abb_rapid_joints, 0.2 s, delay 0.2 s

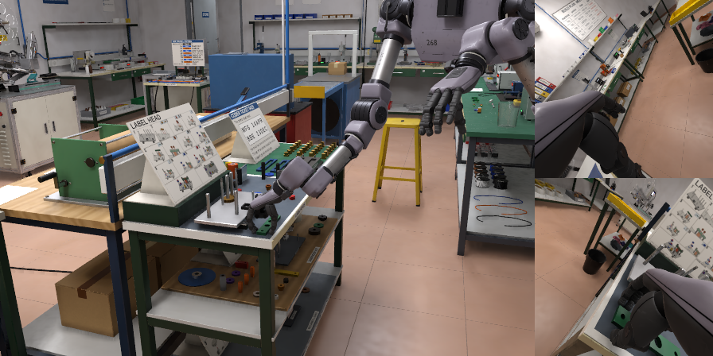R joints 23 -5 38 -50 -50 87, 552 -296 815, 1 -2 -100, 55 -83 3, 38, tips 13 17 124, 23 70 126, 5 70 125, -11 40 66, -27 37 60. L joints 14 27 138 -160 104 -172, 438 231 1195, 13 16 -98, -99 11 -12, 96, tips 15 12 123, 26 -105 124, 5 -106 125, -16 -106 122, -40 -102 103. Torso joints 627. Base. Camera 1379 836 1424, -57 -76 -30, -79 61 -2
T_ROB_R: MoveAbsJ [22.5,-4.9,38.4,-50.5,-49.9,87.4], vmax, fine, tool0;
T_ROB_R: g_MoveTo 37.9;
T_ROB_R: Set_thumb [12.9,17.3,124.4];
T_ROB_R: Set_index [22.5,70.1,125.5];
T_ROB_R: Set_middle [5.0,70.2,125.4];
T_ROB_R: Set_ring [-11.3,39.8,65.6];
T_ROB_R: Set_little [-27.0,37.4,59.6];
T_ROB_L: MoveAbsJ [13.8,26.6,137.7,-160.3,104.1,-171.5], vmax, fine, tool0;
T_ROB_L: g_MoveTo 96.0;
T_ROB_L: Set_thumb [15.0,12.0,123.1];
T_ROB_L: Set_index [25.9,-105.4,124.4];
T_ROB_L: Set_middle [5.0,-106.2,125.3];
T_ROB_L: Set_ring [-16.1,-106.3,121.7];
T_ROB_L: Set_little [-39.7,-102.0,103.2];
Set_torso [627.1];
Set_base [0.0,0.0,0.0];

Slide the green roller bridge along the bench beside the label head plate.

T_ROB_R: MoveAbsJ [22.3,-4.9,37.7,-51.6,-49.5,88.7], vmax, fine, tool0;
T_ROB_R: g_MoveTo 12.9;
T_ROB_R: Set_thumb [15.4,34.5,121.9];
T_ROB_R: Set_index [22.1,59.9,123.6];
T_ROB_R: Set_middle [5.0,60.3,123.6];
T_ROB_R: Set_ring [-11.3,39.8,64.6];
T_ROB_R: Set_little [-27.0,37.4,58.6];
T_ROB_L: MoveAbsJ [13.9,26.7,137.7,-160.2,104.3,-171.4], vmax, fine, tool0;
Set_base [0.0,-0.1,0.0];
